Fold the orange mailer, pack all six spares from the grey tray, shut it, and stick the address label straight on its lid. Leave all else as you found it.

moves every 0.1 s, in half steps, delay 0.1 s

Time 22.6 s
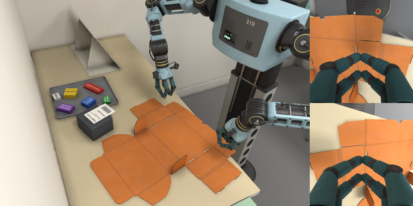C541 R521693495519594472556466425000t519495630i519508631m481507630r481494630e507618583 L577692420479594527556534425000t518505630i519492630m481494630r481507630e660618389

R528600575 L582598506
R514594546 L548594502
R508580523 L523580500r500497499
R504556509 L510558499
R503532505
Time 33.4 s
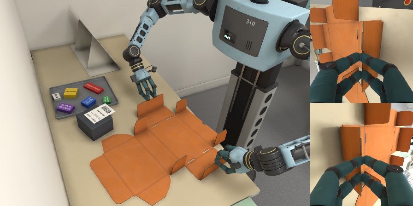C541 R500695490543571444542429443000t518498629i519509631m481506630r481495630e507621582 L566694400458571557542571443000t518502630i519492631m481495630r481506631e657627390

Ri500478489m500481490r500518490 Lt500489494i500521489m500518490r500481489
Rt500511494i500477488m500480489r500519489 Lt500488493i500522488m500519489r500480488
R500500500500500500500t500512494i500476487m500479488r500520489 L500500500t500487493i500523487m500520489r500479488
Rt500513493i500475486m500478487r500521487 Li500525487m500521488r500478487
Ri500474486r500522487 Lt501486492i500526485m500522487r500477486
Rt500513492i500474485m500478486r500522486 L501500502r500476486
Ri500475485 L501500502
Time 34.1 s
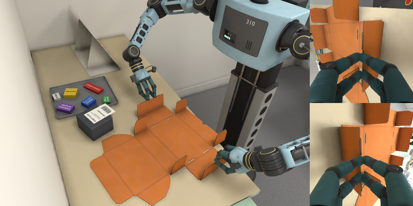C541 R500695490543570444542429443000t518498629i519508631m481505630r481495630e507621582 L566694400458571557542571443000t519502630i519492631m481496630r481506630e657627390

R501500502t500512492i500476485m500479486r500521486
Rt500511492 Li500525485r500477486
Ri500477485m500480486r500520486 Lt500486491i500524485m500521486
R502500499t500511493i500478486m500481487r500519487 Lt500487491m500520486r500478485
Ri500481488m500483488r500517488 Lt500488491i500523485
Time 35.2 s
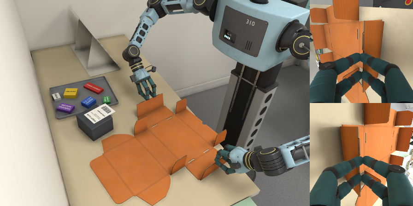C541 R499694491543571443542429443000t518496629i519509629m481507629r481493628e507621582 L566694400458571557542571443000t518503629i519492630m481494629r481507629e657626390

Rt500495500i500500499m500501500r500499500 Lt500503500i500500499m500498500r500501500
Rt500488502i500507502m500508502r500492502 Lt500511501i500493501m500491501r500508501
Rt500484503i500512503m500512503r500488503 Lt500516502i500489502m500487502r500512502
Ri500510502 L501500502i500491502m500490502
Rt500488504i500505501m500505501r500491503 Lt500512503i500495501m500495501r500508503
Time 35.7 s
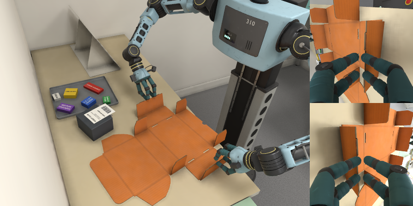C541 R499694491542570443542429443010t518490628i519516631m481515631r481488629e508621583 L566693400458571557542571443010t518510628i519484631m481485630r481513629e657626390

Rt500495502i500495498m500495498r500501500 Lt500505502i500503499m500502499r500501501
Rt500499500i500489496m500489496r500505498 Lt500499500i500510496m500509496r500494498
R505508497502500501500t500501500i500488496m500489496r500507498 L499508502499500498500t500498499i500512495m500511496r500492497
R509510494510498508500t500498501i500494498m500495498r500503499 L500510506490500492500t500498499i500510496m500510496r500492497
R510512491521498517500i500499500m500499500 L498514509479500485500t500502501i500502500m500502500r500498500
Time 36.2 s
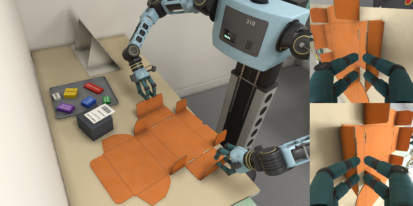C541 R499694491542571444542430443001t518492627i519509628m481508628r481491628e507621582 L566694400458571557543570443001t518508627i519491628m481491627r481510628e657626390

R510524491526498522500t500495503r500500501 L498526509472500480500t500503502m500498501r500500501
R508538492526500522500 L498538509472500480500m500498502
R508548492516500512500t500494504i500498500m500499500r500499502 L496548509482500488500i500501500m500500501r500501501
R510550491505500505500m500498500r500501501 L495548512493500496500m500501500
R512536489498500499500t500488508i500494499m500496499 L492534517502500501500t500518510i500498502m500495503r500506503
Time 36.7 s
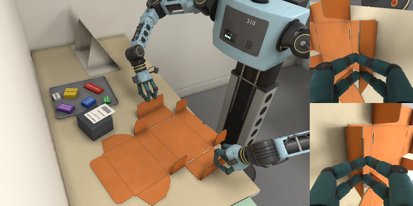C541 R500697490534582454549443435000t519503621i519513630m481511629r481492628e506622579 L566697401465582546549557434000t518497621i519487630m481488629r481508628e655627389

R514520484495500495500i500492498m500492498r500502500 L490518519505500503500t500523512
R518500481i500491497m500491497r500501500 L487498522t500528514i500501501m500499502
R517482479501500502500t500482511i500493498m500492498r500498501 L486480524498500501500t500534515m500501500
R522466474508500508500t500482510i500495498m500494498r500496501 L483466529490500494500t501537515m500502500
R527456468518500514500t500486508i500496499m500496499r500497501 L479458537480502489500t501537511m500502499
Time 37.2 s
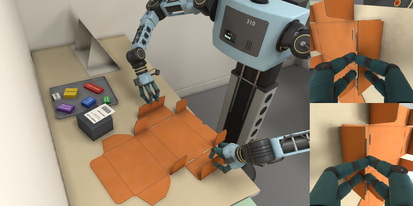C541 R503697486536580453548440436000t518502623i519513631m481511630r481493629e506623579 L563696404465580548549559436000t518501625i519485632m481484632r481514631e654628389

R535452458524500521500t500485507i500502501m500505502r500494502 L472458544475502482500t501536508
R539452453529500523500t500488504i500504501r500494502 L469460549470502481500t501530505
R540456448529502523500t500491503 L466462550470500481500t500514502
R539462451526502522500 L466464550470500481500t500485498r500497499
R533474458522502519500t500501500m500501500 L468472543475498484500t499476496
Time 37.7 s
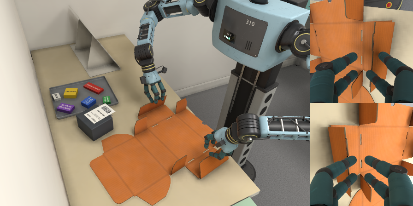C541 R508689479527590465554456428015t518483632i519514631m481514631r481484631e502624573 L558689411474590536554544428038t519539635i519485632m481486631r481516631e648629388

R525482469519500516500t500503499r500501500 L474480536480500487500t500479496r500499500
R512488484t500504499 L486488518487500491500t500490497
R501490502 L502490499t500497499
R482492527 L522494474498500499500
R466494550498500499500 L539494453502500501500
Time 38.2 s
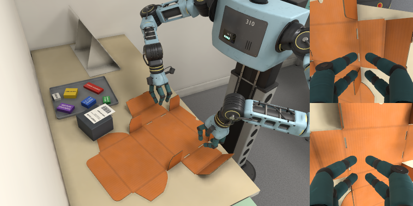C541 R512685474518595476557470424013t518485631i519515631m481515631r481485631e499627563 L554685417482595524557530423013t519514631i519485632m481486631r481514631e639633388

R455496565495500497500 L548494440505500505500
R450492571493500496500 L553490434508500506500
R451480566493500496500 L550480437
R457470559 L545470443
R471472541 L531472461
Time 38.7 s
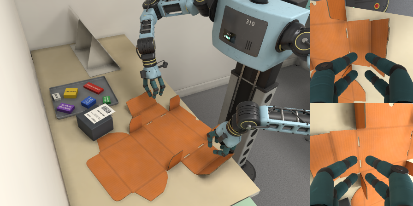C541 R504684485520594473556467425013t518486631i519515631m481515631r481485631e502621575 L562684406480594527556533424013t519514631i519485632m481486631r481514631e649626387

hold
R494492510 L508492492
hold
hold
hold
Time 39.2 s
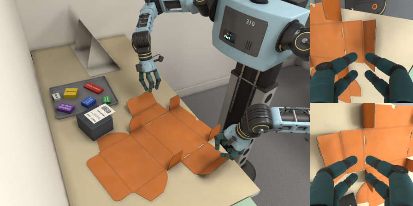C541 R500680490521594472556465425013t518486631i519515631m481515631r481485631e504617579 L566680401480594527556534425013t519514631i519485632m481486631r481514631e653621386

R486510516495498497500 L509510494505498505500
R469522533490498492500 L519522485513498509500
R452534552484498488500 L529536476521496515500
R440542563481498484500 L536544470523496519500
R433544569479496485500 L532554473524494521500
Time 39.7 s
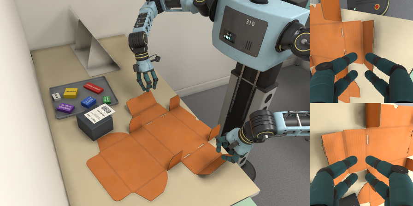C541 R497683493524592469556461427013t518486631i519515631m481515631r481485631e505615582 L568683399476592532555540427013t519514631i519485632m481486631r481514631e656619387

R431548570477496483500 L526562479524494521500
R439556559475496484500 L509566496521496517500
R454566545477498483500 L495564512516496512500
R483570513480498487500e494536479 L485558522511498510500
R509570485485500489500e493540473 L480552528506498507500
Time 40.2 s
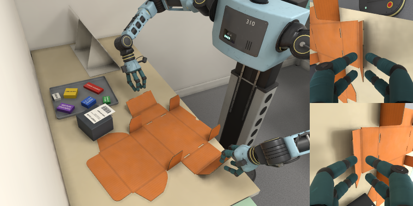C541 R485693504536583457552444435013t518486631i519515631m481515631r481485631e507616584 L571694397465582545551557436013t519514631i519485632m481486631r481514631e660620389

R527562468488500493500 L482544527503500505500
R532552465 L484536525503500503500
R531534467 L485526522503500503500
R527518470501500502500 L483518523503500503500
R531504467505502505500 L483508521501500502500
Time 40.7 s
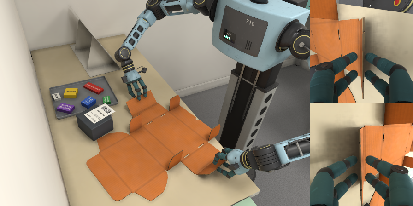C541 R489704499540577450548436440013t518486631i519515631m481515631r481485631e506623579 L567703402462579548550562439013t519514631i519485632m481486631r481514631e656628390

R535494466508502506500 L484502517497502497500
R540490465508504506500 L487496507495502495500
R542488464505504505500 L492494500493504496500
R541490467505504505500 L497494495493504496500r500501500
R539490469505504505500t500500499 L497494490
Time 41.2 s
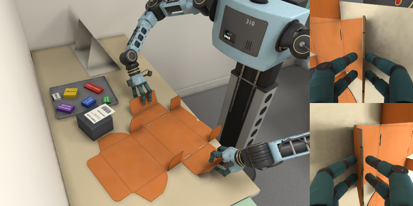C541 R495704493537580453550440437013t518485631i519515631m481515631r481485631e506623579 L564703404463580547550559437013t519514631i519485632m481486631r481514631e654630390

R531494475503504503500 L501496489497504497500
R524496481 L502498491
R516498490500502500500 L502500493r500499500
hold
Rt501501500
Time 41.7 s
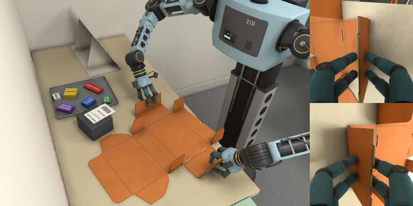C541 R500703489534582454549443435014t518485631i519515631m481515631r481485631e505624578 L564703402466582546549557435013t519514631i519485632m481486631r481515631e653630390

Lt500500501
R502500499r500501499
Rt500502500 Lr500499499
L501498502
R502496499498500499500 L499496504501500502500r500498499
R503490497 L496490507503502503500
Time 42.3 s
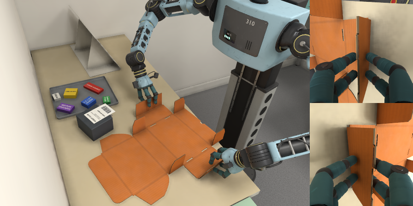C541 R500703489534582454549443435013t519486631i519515631m481515631r481486631e505624578 L564703402466582546549557435014t519515632i519485632m481486631r481515631e653630390

R505482495495500497500 L495482512t500500499e498492494
R508474492495500497500 L493474514505500503500
R511466487498500499500t499501500 L490466517502500501500r500498500
R516458483502500501500 L489460520500500500500
R521452476510500506500r500500501 L482452527490500494500t500499500
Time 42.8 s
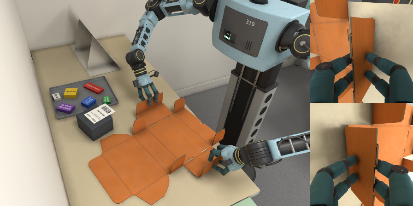C541 R501700488536580452548440436013t519485631i519515631m481515631r481486631e505623579 L563700403465581548548559435014t519515631i519485632m481486631r481515631e653628389

R529448468518500512500t500501500 L478448535484500488500r500498500
R535448458523500517500 L470446545477500483500i500500499
R539450453526500520500e473502451 L466450550474500480500i500501499
R539458451526500522500t500503499i500499500 L462458553472500478500t500497499r500496499
R537464451526500522500m500498499 L462466551472500480500i500502499
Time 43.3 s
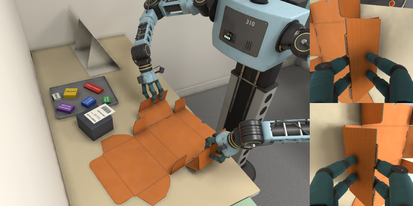C541 R506690481528589463553454429015t518484632i519515631m481516631r481484632e502622573 L558690411473589537553546429016t519516631i519484632m481485631r481516632e647628387

R534474456523502519500t500504499r500502499 L466474544475500484500r500495499
R526482466519502516500 L474482536480500487500
R514488482 L487488520487500491500i500503499
R502492499505500505500i500499500 L501490502m500502500r500495499
R482494527t500504498 L521492476t500498500i500503499
